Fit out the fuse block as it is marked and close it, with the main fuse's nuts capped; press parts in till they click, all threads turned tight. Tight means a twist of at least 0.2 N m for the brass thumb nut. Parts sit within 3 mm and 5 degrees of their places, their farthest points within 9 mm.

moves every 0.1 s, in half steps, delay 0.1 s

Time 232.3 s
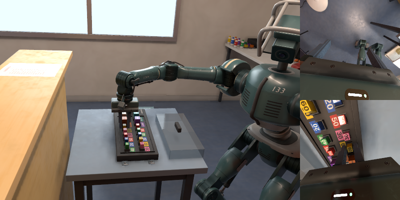C524 R482641486501600499401501484021e530593545 L621590368500600500447500585110e691550392

R500496500
R500478500
R506458500500500500509
R526444501
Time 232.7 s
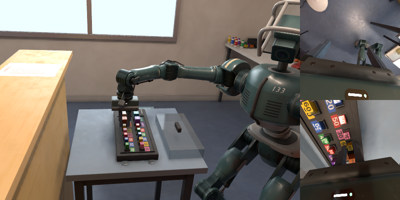C524 R482638486501600499401500485021e530592545 L621590368500600500447500585110e691550392

R550442503e501472532
R576452504e503474546
R596468505e504486554
R606482505
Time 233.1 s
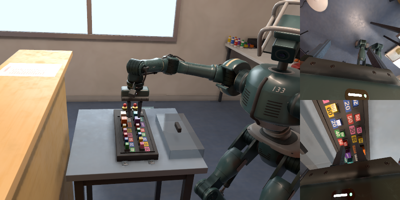C524 R495627487500600499401500485030e530587551 L622590368500600500447500585110e691550392

R610488505
R610496505
R608500505
R610504503
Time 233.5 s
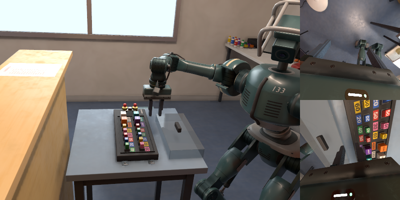C524 R514625488500600499401500485030e531587560 L622590368500600500447500585110e691550392

R608510503
R590520503
R566528502
R538530501
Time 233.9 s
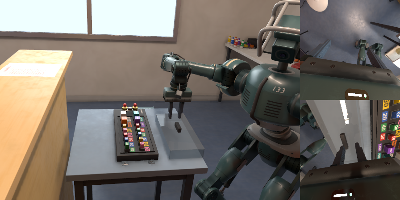C524 R537628489500600499401500485030e532588563 L622590368500600500447500585110e691550392

R514526500
R504516500
hold
hold
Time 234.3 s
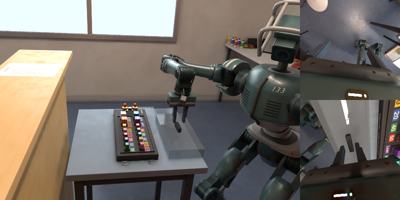C524 R541632489501600500401501485030e532590564 L621590368500600500447500585110e691550392

hold
R500516498
R500532498498498500500
R500534498
R500526500
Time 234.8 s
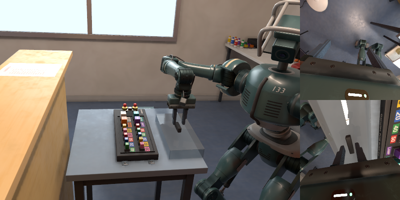C524 R541634489501600499401501485030e532591564 L622590368500600500447500585110e691550392

R500514500
R500506500
hold
R500500500500500500469
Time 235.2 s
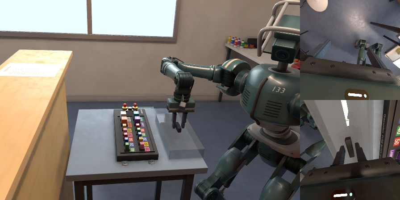C524 R541639489501600499401500484030e532593564 L622590368500600500447500585110e691550392

R500500500
hold
hold
hold
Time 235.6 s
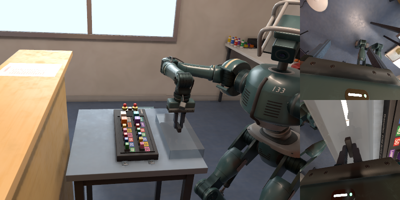C524 R541639489501600499401500484016e532593564 L622590368500600500447500585110e691550392

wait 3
R500482500
R500460500e500478496
R500434500e502462494
R494420500e502460492
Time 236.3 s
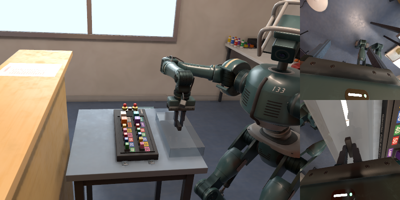C524 R541637489501600499401501484015e532591564 L621590368500600500447500585110e691550392

R474418497
R448426494e504458488
R424452492e504464488
R406470489e501478482
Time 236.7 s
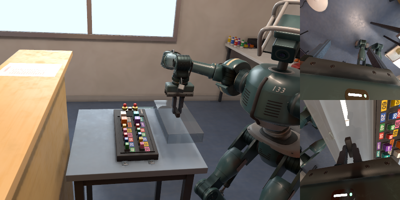C524 R537621488501600499401501484015e532583562 L622590368500600500447500585110e691550392

R400486489502502502500e497494474
R398494489e497498472
R400500489e497498466
R398504489
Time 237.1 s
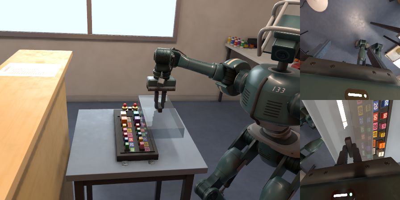C524 R518615486501600499401501485015e532580557 L621590368500600500447500585110e691550392

R402518489
R414534489
R446550494
R480558497
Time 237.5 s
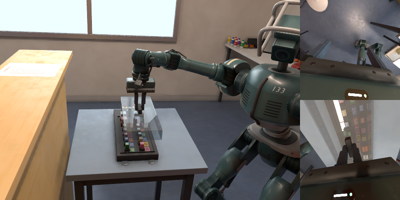C524 R496618484501600499401501485015e531581548 L621590368500600500447500585110e691550392

R498548500
R502532500
R500514500
hold
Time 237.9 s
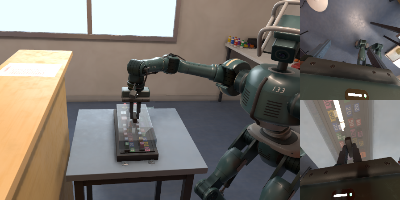C524 R493627484500600499401500485015e531585548 L621590368500600500447500585110e691550392

hold
hold
R502506500
R502512498
R500518500
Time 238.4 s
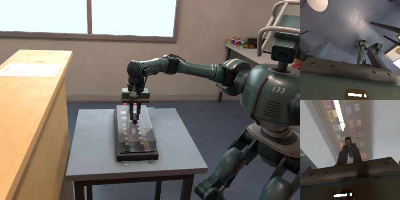C524 R493629483500600499401500485015e530586549 L621590368500600500447500585110e691550392

R500520500
R500524500
R500528500
R500534500
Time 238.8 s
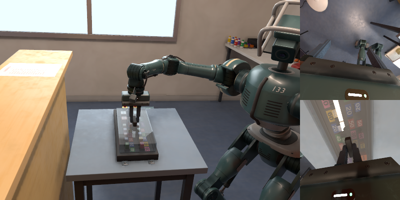C524 R493631483500600499401500485015e530587549 L622590368500600500447500585110e691550392

R500538500
hold
R500538500
R500538500500498498500
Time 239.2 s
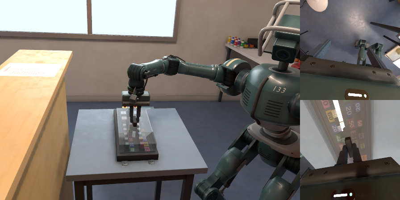C524 R493632483499600499401499485015e530587549 L622590368500600500447500585110e691550392

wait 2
R502524500
R502510500
R502502498
R502498498500498498510
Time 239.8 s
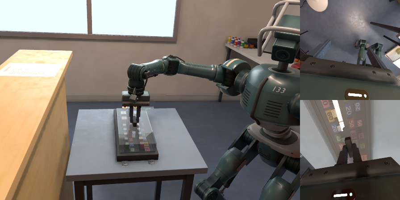C524 R493632483500600499401499485015e530588549 L622590368500600500447500585110e691551392

R502498498500498498509
R500498500
hold
R500498500
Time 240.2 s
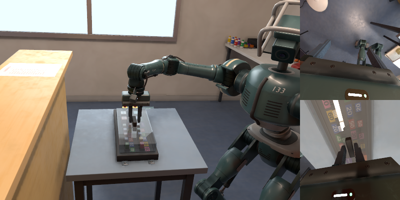C524 R493631483500600499401500484024e530587549 L622590368500600500447500585110e691550392

R500484500
R500464500
R500442500
R502428500500502500536
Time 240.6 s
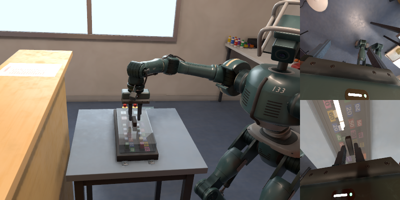C524 R493628483500600499401500484024e530586549 L621590368500600500447500585110e691550392

R508416502
R514416504
R522428505e510454500
R528448505e510458508
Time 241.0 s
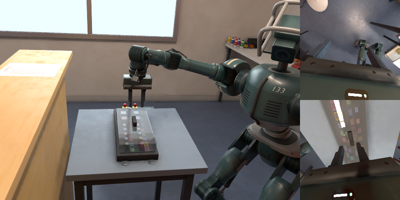C524 R494614484500600499401500485037e532579547 L621590368500600500447500585110e691550392

R528470505e510466516
R522490505
R512498502
hold
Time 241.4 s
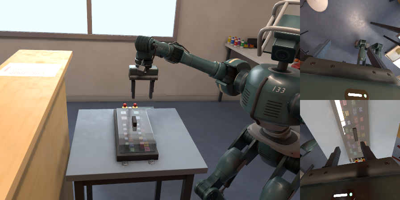C524 R500604485500600499401500485060e534572549 L622590368500600500447500585110e691550392

R500500500
hold
hold
hold
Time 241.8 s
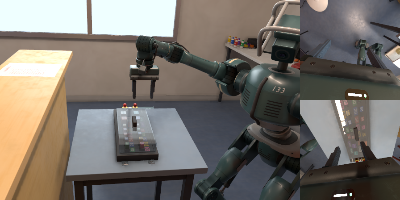C524 R500604485500600499401500485060e534572550 L622590368500600500447500585110e691550392

hold
hold
hold
hold
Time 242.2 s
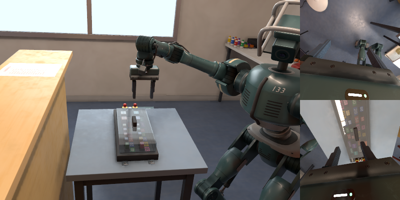C524 R500604485500600499401500485060e534572550 L622590368500600500447500585110e691550392

done
